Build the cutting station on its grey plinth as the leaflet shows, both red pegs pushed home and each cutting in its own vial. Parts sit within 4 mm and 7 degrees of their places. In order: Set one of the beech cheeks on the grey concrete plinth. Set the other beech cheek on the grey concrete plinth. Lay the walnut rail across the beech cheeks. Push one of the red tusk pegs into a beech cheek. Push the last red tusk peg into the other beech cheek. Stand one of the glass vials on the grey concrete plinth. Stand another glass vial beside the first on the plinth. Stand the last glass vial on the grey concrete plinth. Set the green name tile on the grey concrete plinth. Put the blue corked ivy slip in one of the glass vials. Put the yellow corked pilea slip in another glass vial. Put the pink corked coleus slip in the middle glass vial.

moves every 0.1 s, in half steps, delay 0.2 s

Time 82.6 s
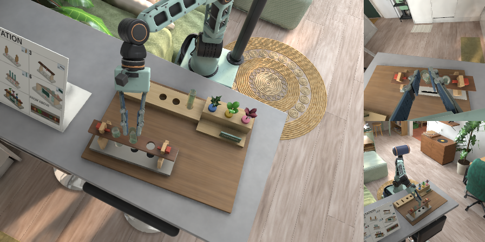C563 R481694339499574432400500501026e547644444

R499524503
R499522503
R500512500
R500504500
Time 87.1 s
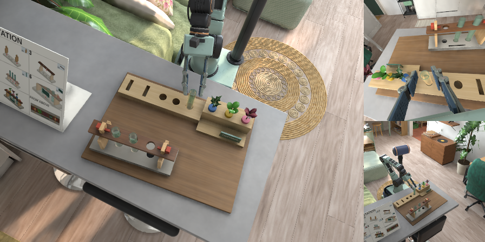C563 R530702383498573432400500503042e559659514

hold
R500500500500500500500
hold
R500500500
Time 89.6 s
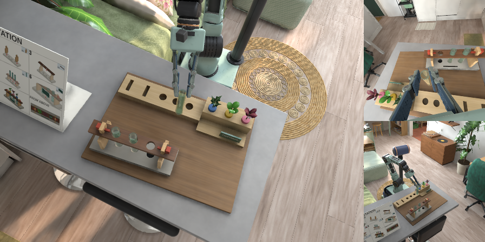C563 R515676362499574433400500501026e549645484

R440484419496500502500
R441492421
R447498430498500501500
R462508449
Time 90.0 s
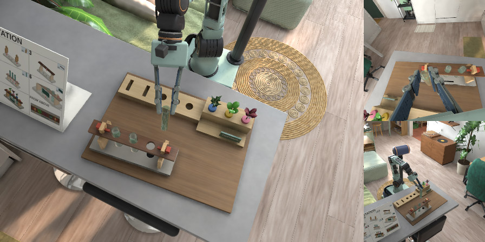C563 R502672344500574432400500501026e549642460

R478514470
R490508487
hold
hold
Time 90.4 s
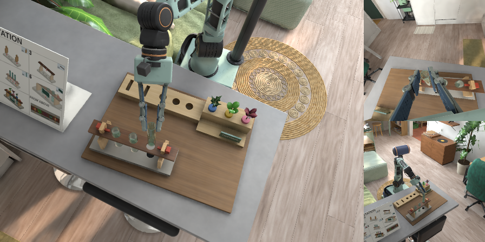C563 R495674335499573432400500501026e549643448

R501500502
hold
R502502499501500502500
R504502498
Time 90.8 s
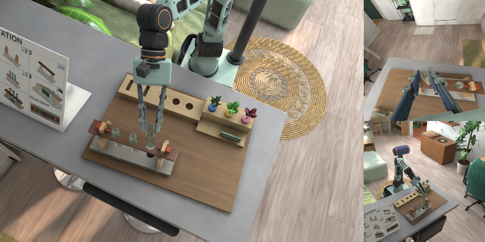C563 R495675335499573432400500501026e549643449

R504504498
R501508502
R501510502
R500510500
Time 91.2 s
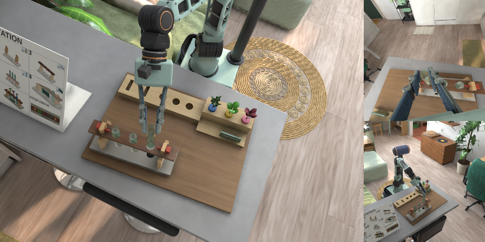C563 R495675334499573432400499501026e549643449

R500508500
R500508500
R500508500
R500510500
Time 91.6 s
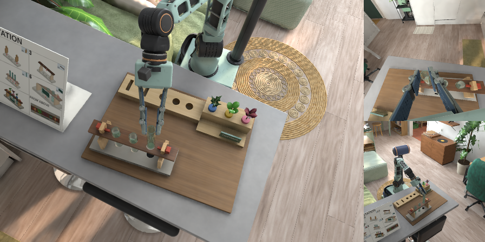C563 R495677334499573432400499501026e549643450

hold
hold
hold
R500520500
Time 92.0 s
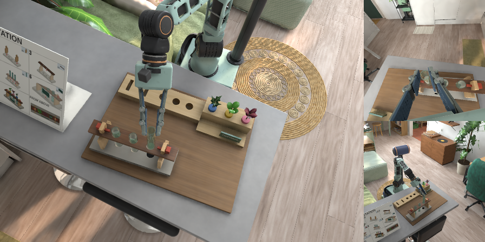C563 R495679334499573432400499501026e549643450

R498540501
R498554501
R500560500503500501500
R500562500
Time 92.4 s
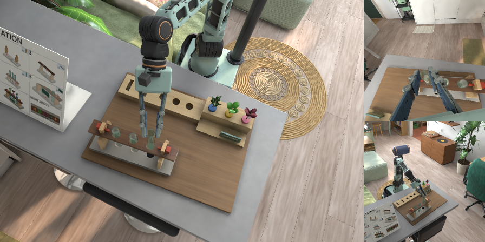C563 R495686334499573432400499501026e549643451

R500554500
R499542503
R501530502
R500524500
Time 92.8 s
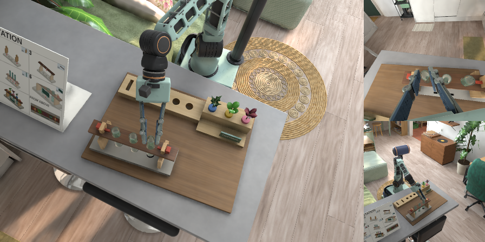C563 R495697334498574433400499501026e549643451

R500520500
R500512500
hold
hold
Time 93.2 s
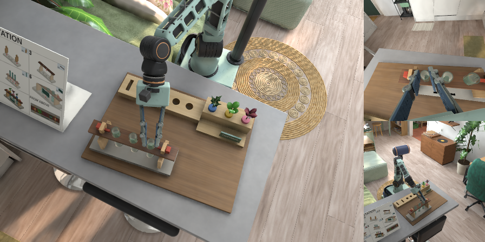C563 R495702334498574433400499501026e549643451

R500500500500500500510
R500500500500500500507
hold
hold
hold
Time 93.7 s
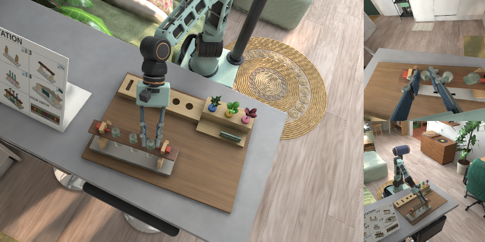C563 R495702334498574433400499501032e549643451

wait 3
R499492503
R500474509
R507460515
R521460517502500499500
R541472519508502499500
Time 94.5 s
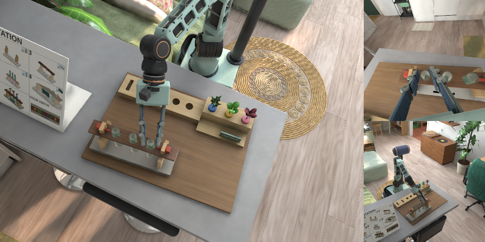C563 R495700335498574433400499501033e549643452

R569488522515506500500e495498544
R590504525523510498500
R601516525530514498500
R603526524535516495540
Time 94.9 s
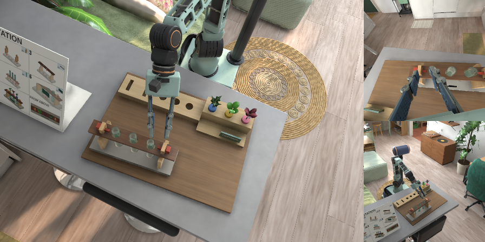C563 R504694339497578437400499503033e549642460

R604530522535516495540
R603532520536516493540
R604536522536516493540
R603538520535516491540
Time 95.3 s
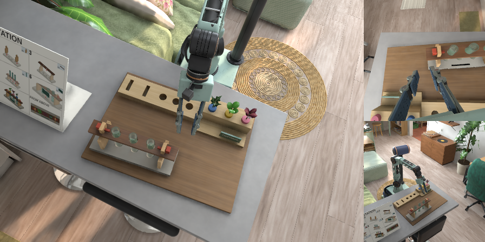C563 R526698345493590458401499514039e550642459

R600538519535516489536
R600540517533516490500
R600540517528512490500
R588536515520508491500
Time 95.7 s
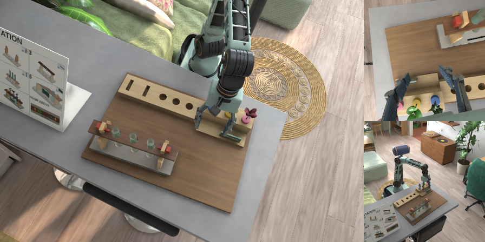C563 R551707349496599486404500528098e557643445

R562530512511506495500
R541520508505502498500
R519510503
hold
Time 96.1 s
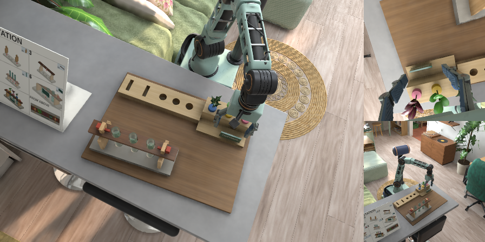C563 R566714352500600499406500534100e560644440

hold
hold
hold
hold
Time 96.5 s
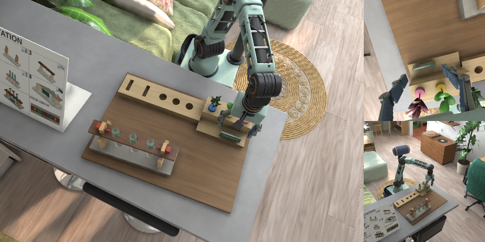C563 R569715352500600500406500533100e561644440

hold
R498498501
hold
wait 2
R500520500
